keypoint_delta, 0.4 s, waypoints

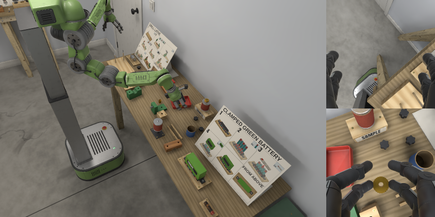R 158 969 931, 49 87 7, 13 0 -99, 23, tips 18 -20 147, 18 19 147, -18 20 147, -18 -20 147. L -374 925 1724, 10 98 18, 97 -5 -25, 126, tips 18 74 147, 18 -74 147, -18 -74 147, -18 74 147. Base. Camera 1113, 3 74 68, 100 -4 0

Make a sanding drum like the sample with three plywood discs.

R425487431504500495498500485t500500500i500500500m500494498r500506498 L500500500500500500500500500 B500500500
